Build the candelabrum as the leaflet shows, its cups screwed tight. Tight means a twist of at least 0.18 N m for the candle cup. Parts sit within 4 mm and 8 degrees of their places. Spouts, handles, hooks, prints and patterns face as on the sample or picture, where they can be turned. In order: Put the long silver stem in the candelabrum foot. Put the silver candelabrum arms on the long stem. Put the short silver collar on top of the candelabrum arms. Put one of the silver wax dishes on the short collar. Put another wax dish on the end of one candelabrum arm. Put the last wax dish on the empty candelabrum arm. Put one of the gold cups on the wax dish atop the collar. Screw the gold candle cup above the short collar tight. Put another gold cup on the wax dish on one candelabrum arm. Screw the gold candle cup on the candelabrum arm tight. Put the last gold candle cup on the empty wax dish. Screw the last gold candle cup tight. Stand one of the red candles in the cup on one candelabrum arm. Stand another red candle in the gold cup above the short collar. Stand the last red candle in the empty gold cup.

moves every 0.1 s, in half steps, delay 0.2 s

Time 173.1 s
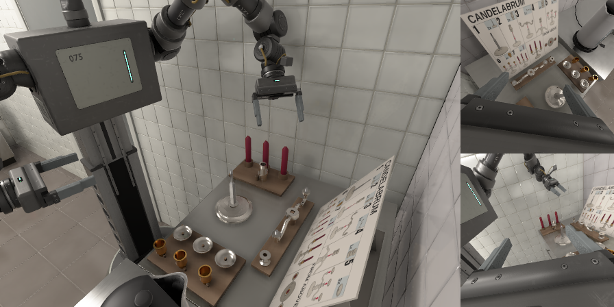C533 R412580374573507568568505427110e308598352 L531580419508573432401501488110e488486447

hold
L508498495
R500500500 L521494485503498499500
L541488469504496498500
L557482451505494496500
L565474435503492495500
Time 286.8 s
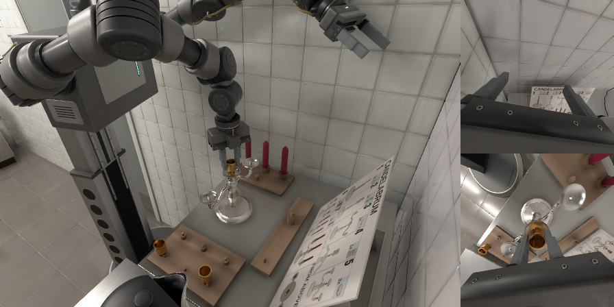C533 R494610410501600500596499529031e458507372 L581531407559553439429498430110e484503475

R497500498502622501500
R497500498502622501500
R495500497502624501500
R495500497502608501500
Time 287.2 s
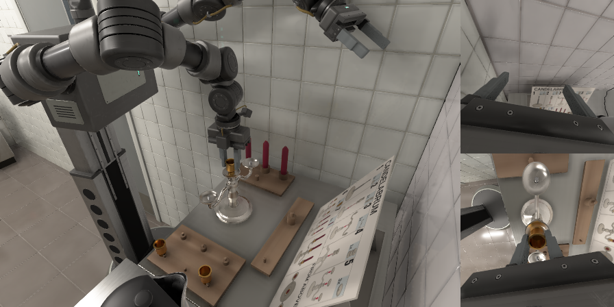C533 R495610410501600500585499447031e458511369 L581531407559553439429498430110e484502475

R495500497502586501500
R494500498502568501500
R496500500500562500500
R496500500500560500500e499506494
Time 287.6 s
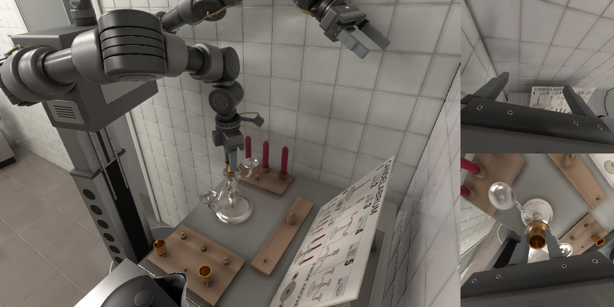C533 R495610410500600499526499403031e458516367 L581531407559553439429498430110e484502475

R496500500501560498500
R496500500501560498500e497490498
R496500500501560498500
R496500500501560498500
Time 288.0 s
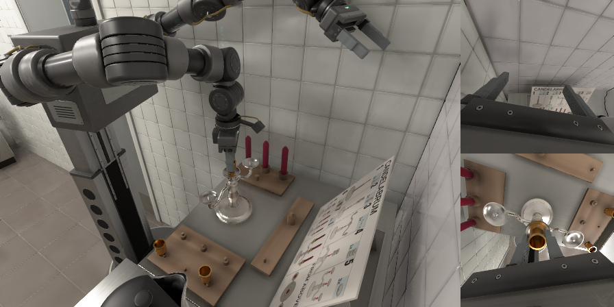C533 R495610410500600499489499401031e459518367 L581531407559553439429498430110e484503475

R496500500501560498500
R496500500501560498500e498498496
R496500500501560498500e497486501
R496500500501560498500
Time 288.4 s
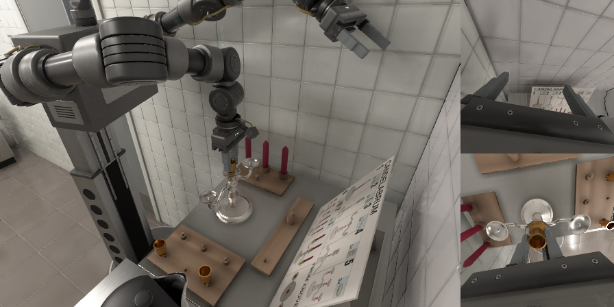C533 R495610410500600499449499414031e459518366 L581531407559553439429498430110e484503475

R496500500501560498500
R496500500501560498500
R496500500501560498500e499504497
R496500500501560498500e497490501
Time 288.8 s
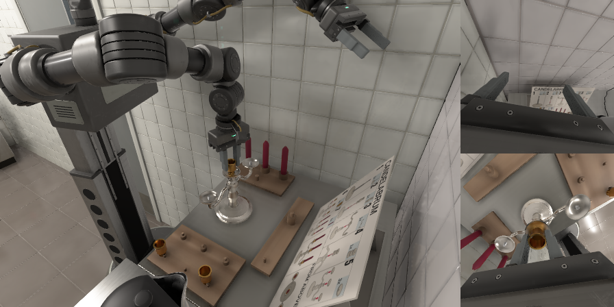C533 R494610410499600500416499446031e458517367 L581531407559553439429498430110e484502475

R496500500501560498500
R496500500501560498500
R496500500501560498500e499504494
R496500500500560500500
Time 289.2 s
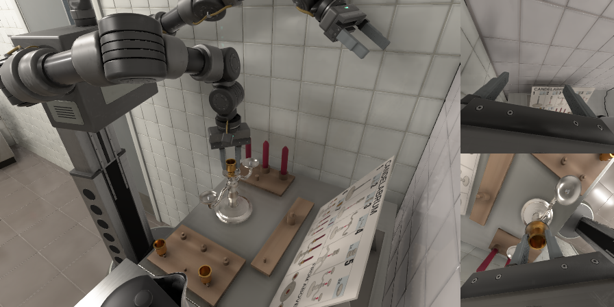C533 R494610410499600500401499485031e458517367 L581531407559553439429498430110e484503475

R496500500500560500500e499490502
R496500500498552499500
R497498501500484500500e502506501
hold
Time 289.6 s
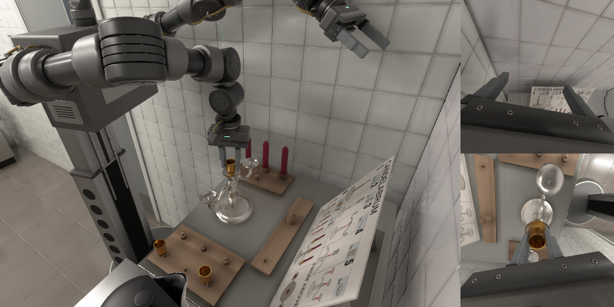C533 R494610410499600500403499526031e458517367 L581531407559553439429498430110e484502475

hold
hold
hold
R497498501500510500500
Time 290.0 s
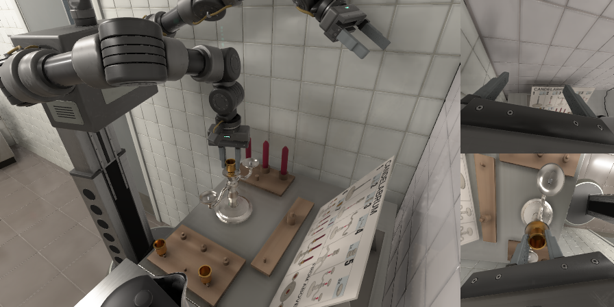C533 R494610410499600500402499519031e458518366 L581531407559553439429498430110e484503475

R497498501500520500500
R497498501500518500500
hold
hold
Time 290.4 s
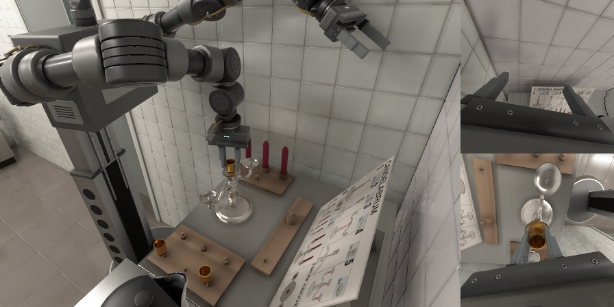C533 R494610410499600500403499525031e458518366 L581531407559553439429498430110e484502475

R497498501500502500511
hold
hold
hold
hold
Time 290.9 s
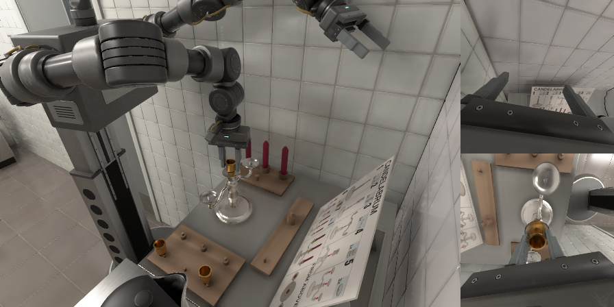C533 R494610410499600500404499528041e458519366 L581531407559553439429498430110e484502475

hold
R500486500e497478505
R498470499e493458507
R490458494500498500500e484452495
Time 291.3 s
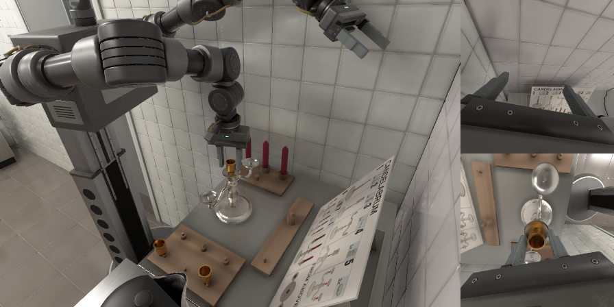C533 R494610410499600500404499528042e458519366 L581531407559553439429498430110e484502475

R476458482500492500500
R454470464500478500500
R437488446500464500504
R424508433500450500500
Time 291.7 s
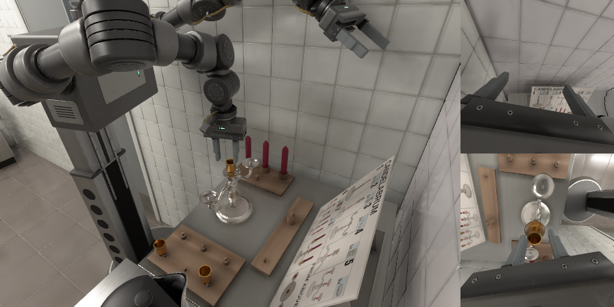C533 R491602408499600500403499525042e456510365 L581531407559553439429498430110e484503475

R419522430500438500507
R421534431500432500500
R421540434500432500503e446516432
R423544435500432500500e443520433
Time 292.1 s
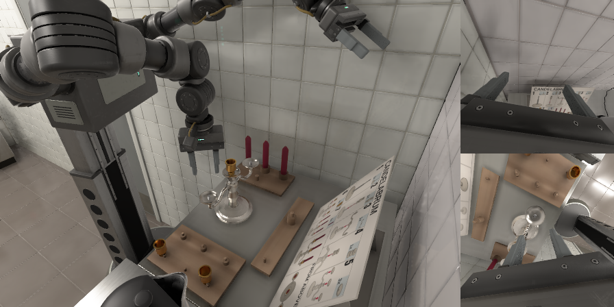C533 R476604394500600500401500487049e446509350 L581531407559553439429498430110e484503475

R425548436500432500500e444528439
R428554438499432502500
R429560441499432502504
R434564444500438500500
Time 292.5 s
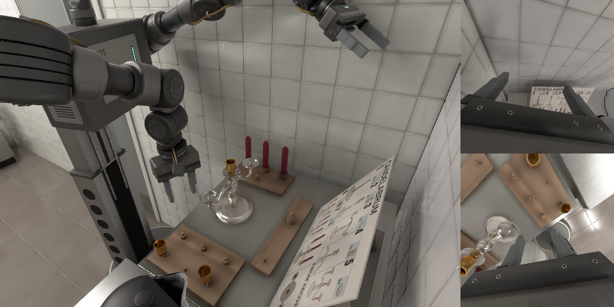C533 R460614381500600500418500442052e434513336 L581531407559553439429498430110e484502475

R441568448500448500500e435572445
R452566460500466500500
R468558472500482500500
R485542486
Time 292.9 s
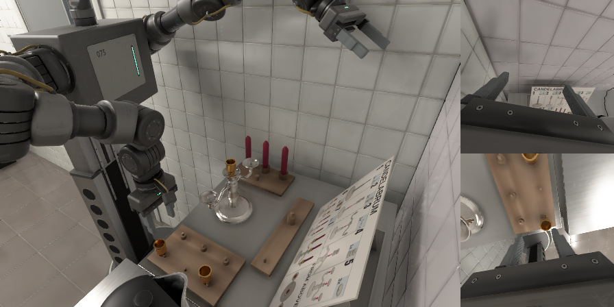C533 R447627369500600500448500415056e422525325 L581531407559553439429498430110e484502475

R493526496
R499512502
hold
hold
